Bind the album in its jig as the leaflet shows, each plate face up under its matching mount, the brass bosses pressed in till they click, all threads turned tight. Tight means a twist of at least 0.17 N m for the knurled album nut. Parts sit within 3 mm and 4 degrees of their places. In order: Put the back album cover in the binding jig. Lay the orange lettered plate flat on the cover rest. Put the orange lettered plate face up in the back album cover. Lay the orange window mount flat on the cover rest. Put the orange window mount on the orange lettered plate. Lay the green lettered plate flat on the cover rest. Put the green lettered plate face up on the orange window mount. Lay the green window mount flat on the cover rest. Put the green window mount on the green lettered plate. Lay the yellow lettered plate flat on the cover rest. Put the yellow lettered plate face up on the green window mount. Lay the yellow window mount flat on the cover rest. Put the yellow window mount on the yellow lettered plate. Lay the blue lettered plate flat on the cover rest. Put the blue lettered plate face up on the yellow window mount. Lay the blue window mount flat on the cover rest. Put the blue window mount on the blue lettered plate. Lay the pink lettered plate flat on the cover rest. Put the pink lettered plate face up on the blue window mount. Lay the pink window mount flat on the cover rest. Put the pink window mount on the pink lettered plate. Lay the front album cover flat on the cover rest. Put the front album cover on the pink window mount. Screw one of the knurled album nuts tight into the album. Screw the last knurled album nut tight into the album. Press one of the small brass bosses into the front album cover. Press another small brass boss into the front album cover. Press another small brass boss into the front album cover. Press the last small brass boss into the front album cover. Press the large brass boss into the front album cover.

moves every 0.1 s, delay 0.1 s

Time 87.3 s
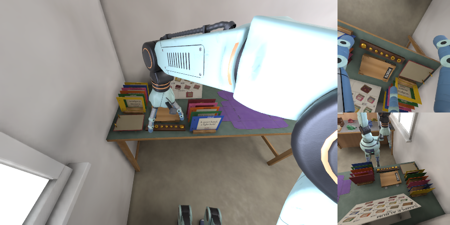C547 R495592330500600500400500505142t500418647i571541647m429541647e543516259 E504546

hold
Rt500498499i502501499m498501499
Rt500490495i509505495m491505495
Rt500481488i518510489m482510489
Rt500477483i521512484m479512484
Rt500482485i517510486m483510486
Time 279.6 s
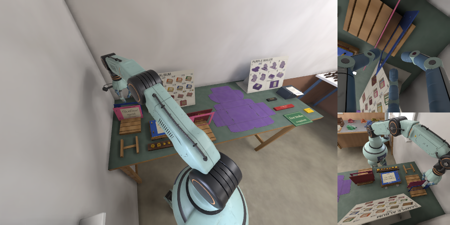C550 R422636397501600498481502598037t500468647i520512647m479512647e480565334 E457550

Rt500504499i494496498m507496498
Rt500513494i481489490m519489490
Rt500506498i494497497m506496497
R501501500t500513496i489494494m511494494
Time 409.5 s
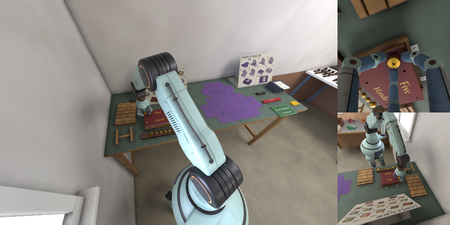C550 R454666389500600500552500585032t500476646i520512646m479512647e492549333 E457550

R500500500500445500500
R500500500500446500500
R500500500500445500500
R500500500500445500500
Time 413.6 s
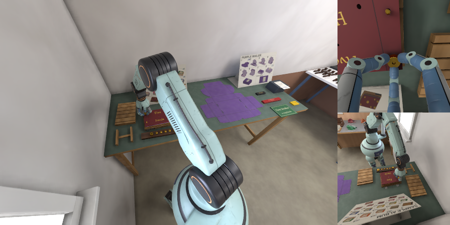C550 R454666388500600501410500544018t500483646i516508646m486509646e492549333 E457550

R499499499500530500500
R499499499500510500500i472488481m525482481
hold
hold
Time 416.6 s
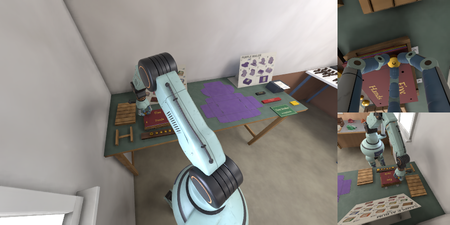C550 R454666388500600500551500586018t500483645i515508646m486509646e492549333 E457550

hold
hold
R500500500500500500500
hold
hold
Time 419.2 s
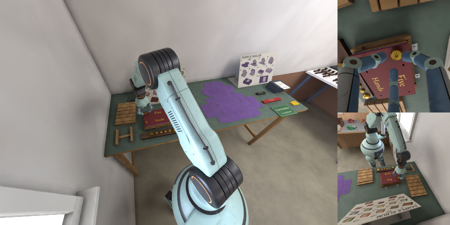C550 R455659386500600500546500589027t500479646i519511646m482511645e494544330 E457550

R515485456500465500500t500495502i505503503m495503503
R517496452499462500500
R517509454499463500500t500493503
R517520457499464500500
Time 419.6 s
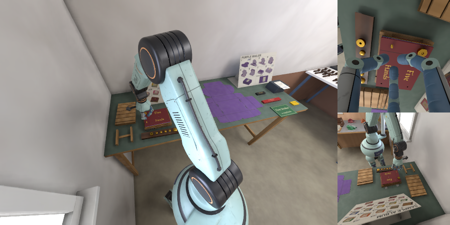C550 R462653368500600501498499600022t500480645i516509645m484510645e499530318 E457550

R516528462499469500500i502501501
R514530469499474500500
R509527481500483499500
R505521491500492499500
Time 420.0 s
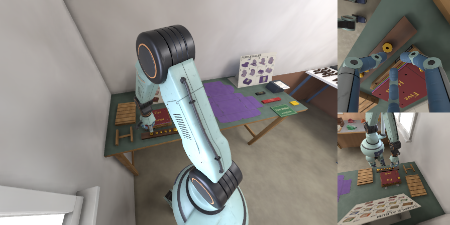C550 R470665350500600500449500586029t500477647i520511647m481511647e498530316 E457550

R502512496
hold
hold
hold
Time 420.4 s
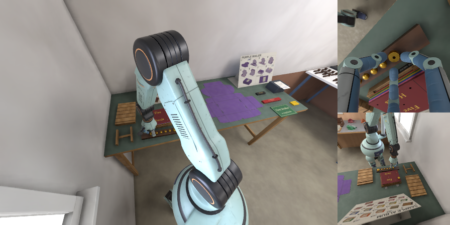C550 R470670349501600500445500584029t500477647i520511647m481511647e497531317 E457550

R499504500
R498508500
R499509500
R500508500
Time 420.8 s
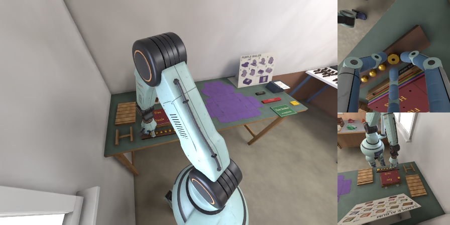C550 R470672349501600500446500584029t500477647i520511647m481511647e496532318 E457550

R500506500
R500505500
hold
hold
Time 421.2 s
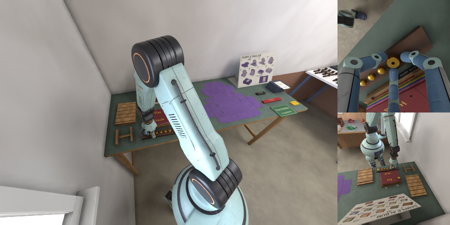C550 R470675349501600500446500584029t500477647i520511647m481511647e494534320 E457550

R500500500
hold
Rt500505500i495497500m504497500
hold
Rt500505500i495497500m504497500
Rt500501500i495497500m501500500
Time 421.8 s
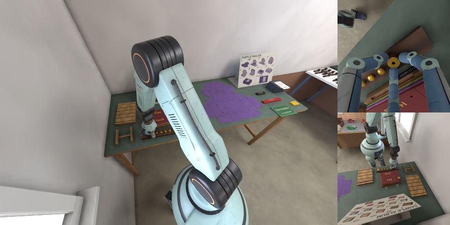C550 R470675349500600500446500584022t500481647i516509647m483510647e494534320 E457550

Rt500503499i496497498m504497498
Rt500508496i490494494m511494494
Rt500510495i488493493m513492493
Ri489494494m512493494
hold
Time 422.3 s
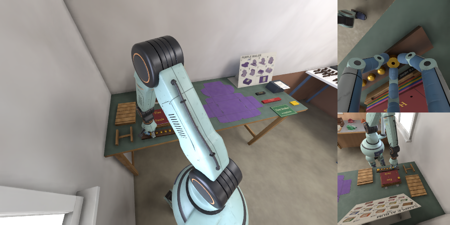C550 R470675349500600500446500584019t500482646i514508646m484509646e494534320 E457550

hold
R500496500
R500491500
R500483500500498500500
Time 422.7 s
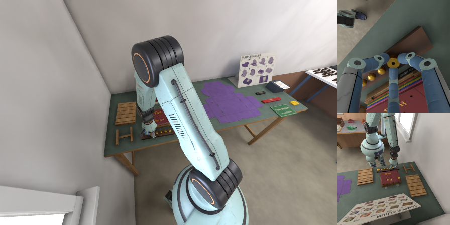C550 R470673349500600500446500584019t500482646i514509646m484509646e495533319 E457550

R499477501500493500500
R497479505499479500500
R494484508499464500500
R493486510500456500500t500509496i489493494m513493494
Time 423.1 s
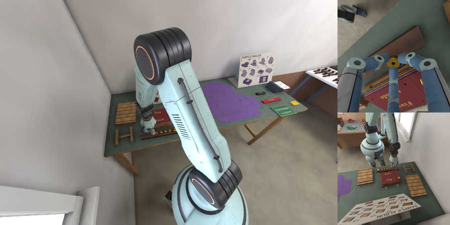C550 R469666350500600500433500575019t500482646i514509646m484509646e498529316 E457550

R493487510500454500500t500510496i487492493m514492493
R493487509499454500500t500512495i486491492m516491492
R493488509499455500500t500512494i485490491m516491491
R493490510500455500500i485491491
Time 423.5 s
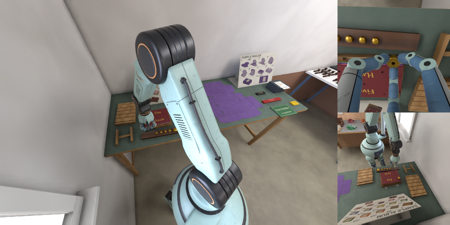C550 R466659354500600499400500507019t500482646i514508646m484509646e499528314 E457550

R494492510500455500500
R494494510500455500500
R493496510500454500500
R493499509500454500500
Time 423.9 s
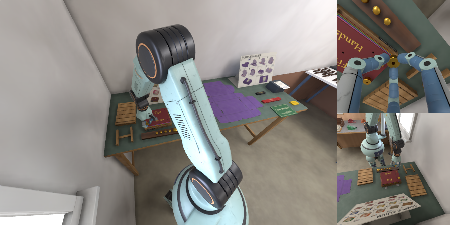C550 R463656359501600500419500441019t500482646i514508646m484509646e499529315 E457550

R493501509500455500500
R494502509500455500500
R494503509500454501500
R494503509500456501500
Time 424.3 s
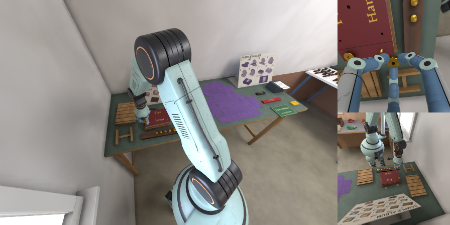C550 R460656362501600500468500405019t500482646i514508646m484509646e498530317 E457550

R494503509500459500500
R495507507500469500500
R497512503500481500500
R499508502500491500500
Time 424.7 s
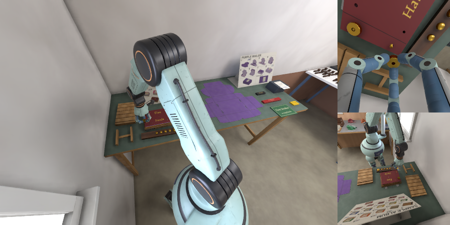C550 R457659366501600500530500404019t500482646i514508646m484509646e495534320 E457550

Rt500510496i487492493m513492493
Rt500508496i489494494m511493494
R500500499
hold
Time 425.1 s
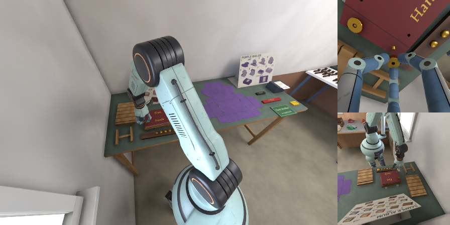C550 R457660366501600500534500406019t500482646i514508646m484509646e495535320 E457550

Rt500509496i490494494
R502501502
R505503506
R507504508
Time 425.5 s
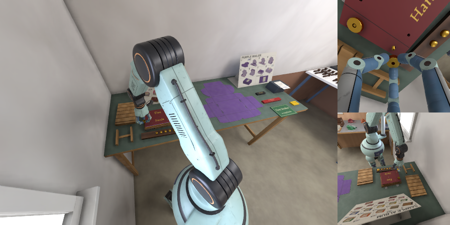C550 R457660366501600500534500406019t500482646i514508646m484508646e495535321 E457550

R507505507
R505504504
R502502502
hold
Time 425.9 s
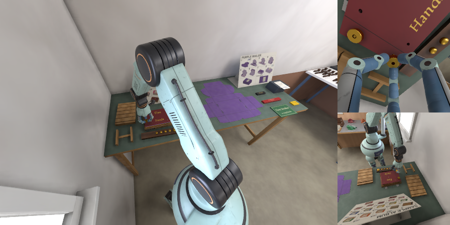C550 R460662369501600500534500406019t500482646i514508646m484508646e495536323 E457550

hold
hold
R499502499
R499504498
R500505499
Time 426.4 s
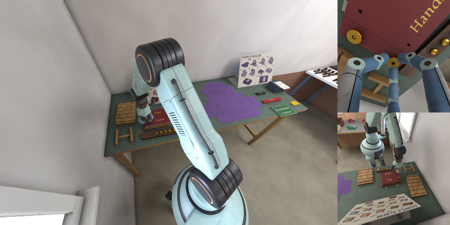C550 R460663369501600500534500406019t500482646i514508646m484508646e495537323 E457550

R500505500
R500505500
R500505500
R500505500
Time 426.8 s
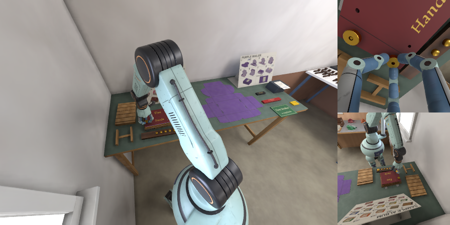C550 R460665369501600500534500406019t500482646i515508646m484508646e494538324 E457550

R500500500t500510496i489493494m512493494
hold
R500500500
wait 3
R500500500500522500500t500511495i488492494m513493493
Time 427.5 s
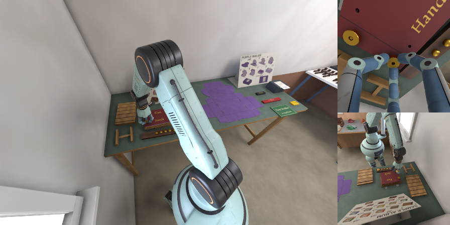C550 R460665369501600500534500406019t500482646i515508646m484508646e494538324 E457550

R500500500500545500500
R500500500500554500500t500512495i486492493m514491493
R500500500500554500500t500513494i484492491m515490492
R501500500500554499500t500514494i483491491m516489491
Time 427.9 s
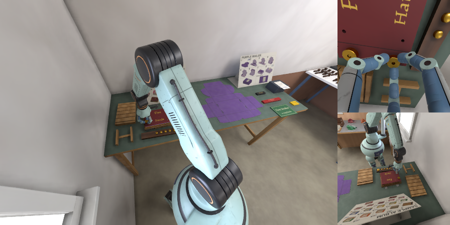C550 R460665369500600500481500402019t500482646i515507646m485509646e495538324 E457550

R501500500500555499500
R500500500500554500500
R500500500500553500500
R500501501500554500500
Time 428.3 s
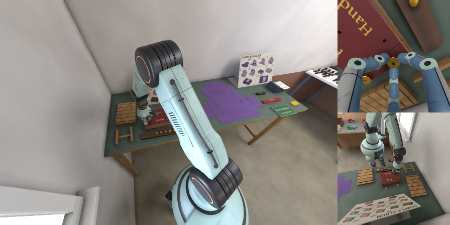C550 R460665369500600500410500457019t500483646i515508646m485509646e495538324 E457550

R500501501500555500500
R500500501500554500500
R500500501500555500500
R501501500500553500500i482491490m515488491
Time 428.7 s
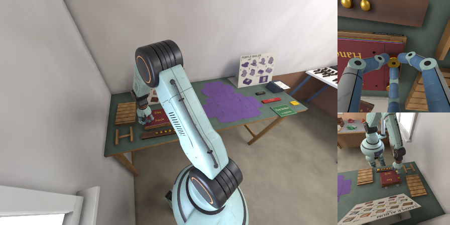C550 R460665369500600499407500538019t500483646i515508646m485509646e495538324 E457550

R501501500500553499500
R501500501500554499500
R501501500500554500500
R501501500501554500500
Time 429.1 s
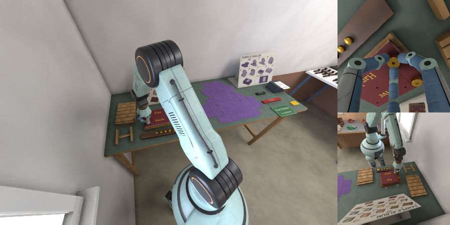C550 R460665369500600500464500593018t500482646i515508646m485509646e495538324 E457550

R501500500500554500500
R501501500500554500500
R501501500500555500500
R500501500500554500500
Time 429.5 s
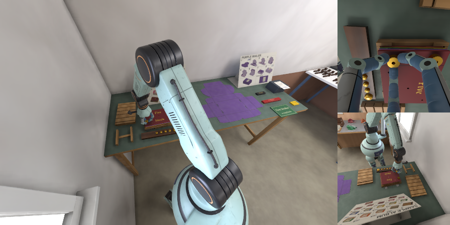C550 R460665369500600500535500594018t500482646i515508646m485508646e495538324 E457550

R500501500500553499500
R500500499500553499500
R500501499501554500500
R501501499501554500500
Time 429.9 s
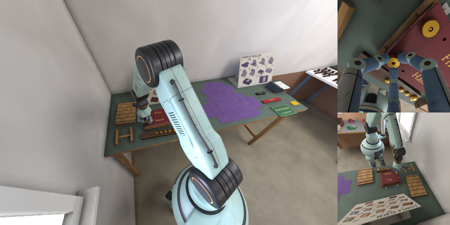C550 R460665369500600500593500538018t500482646i515508646m485508646e495538324 E457550

R500500499500554500500
R500501500500553500500
R500501500500550499500
R500501499500531499500
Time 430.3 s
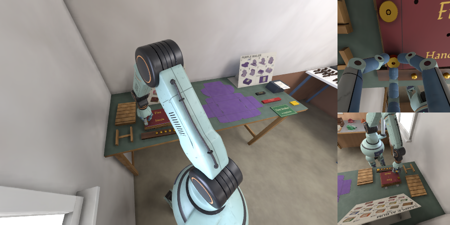C550 R460665369500600500591500458018t500482646i515508646m485508646e495538324 E457550

R500501499500511500500
hold
hold
Rt500511495i487494494m512492494
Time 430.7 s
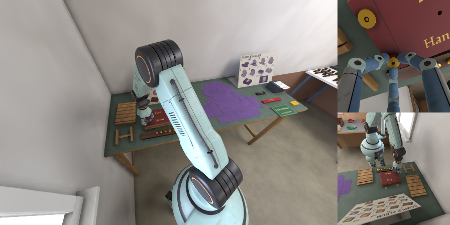C550 R460665369500600500575500434019t500482647i515508646m484508646e495538324 E457550

R500501500500499500500t500504498i495498498m504497498
Rt500499500i501500500m499500500
R500501500500495500500t500497500i503501500m497501500
R500501500500475500500t500495500i504502500m496502500
R499500500500455500500t500495500i505504500m495503500
R499500500500447500500t500497500i504503500m497503500
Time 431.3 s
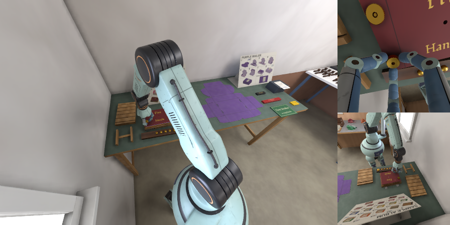C550 R460666369500600500589500455027t500478647i518510646m481510646e495538324 E457550

R500500500500444500500i502502500
R500500500500444500500
R500499500500446500500
R500499500499445500500
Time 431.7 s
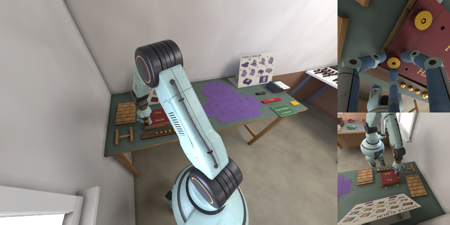C550 R460666369500600501588500547032t500476647i521512647m479512646e495538324 E457550

R500500500499445500500
R500500500500446501500
R500500500500446501500
R500500500500445500500
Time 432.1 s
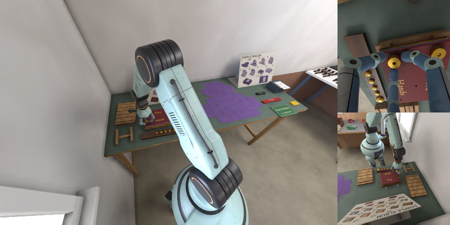C550 R460665369499600500535500594032t500476647i521512647m479512646e495538324 E457550

R499500500500444500500
R499500500500445500500
R500500500500446500500
R500500500499446500500
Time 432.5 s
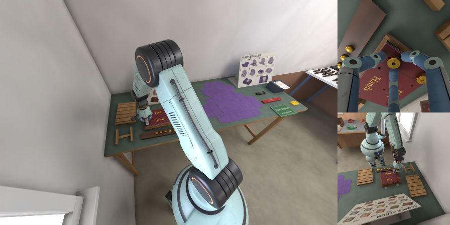C550 R460665369499600500453500588032t500476647i521512647m479512646e495538324 E457550

R500500500499445500500
R500500500500445500500
R500500500500444500500
R500500500500445500500
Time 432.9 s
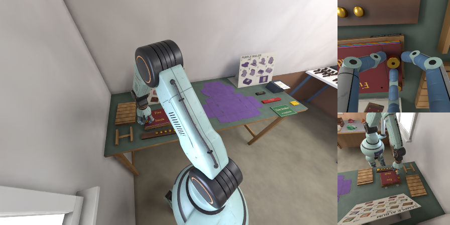C550 R460665369500600499401500513032t500476647i521512647m479512646e495538324 E457550

R500500500500445500500
R500500500500445500500
R500500500500445500500
R500500500500445500500
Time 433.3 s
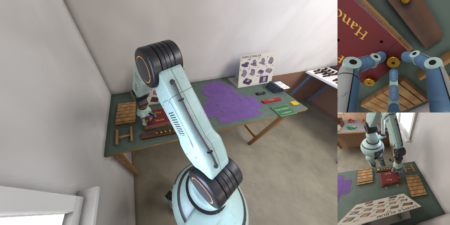C550 R460665369500600500425500434032t500476647i521512647m479512646e494538324 E457550

R500500500500446500500
R500500500500446500500
R501500500500445500500
R501500500500445500500
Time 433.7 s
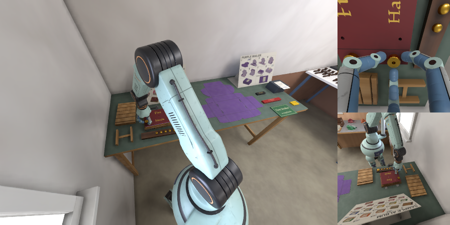C550 R460665369501600500487500401032t500476647i521512647m479512646e494538324 E457550

R500500500500448500500
R499500500500468500500
R500500500500489500500
hold
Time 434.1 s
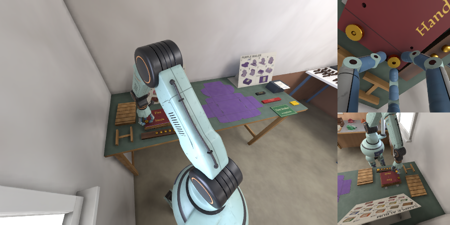C550 R460665369501600500546500411032t500476647i521512647m479512646e494538324 E457550

hold
Rt500505500i496497500m504498500
R500500500500501500500
Rt500505500i496497500m504498500
R500500500500501500500t500505500i496498500m504498500
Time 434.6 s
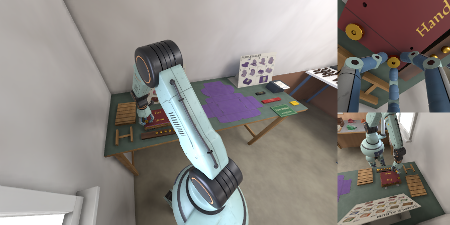C550 R460665369501600500546500411025t500480647i518510647m482511646e494538324 E457550

Rt500503500i495498500m504498500
R500500500500505500500t500500499i499500500m504498500
R500500499500524500500t500505498i495497497m504497498
R500501500500544500500t500510495i489493493m510494494
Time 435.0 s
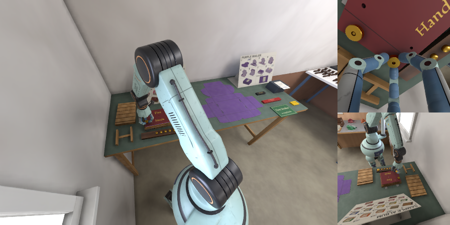C550 R460665369501600500537500407022t500481647i516509647m484510647e494538324 E457550

R500501500500553500500t500515493i483491490m514490491
R500500500500555500500t500515493i482490490m515489490
R500500500500555500500
R500500500500556500500m515490491
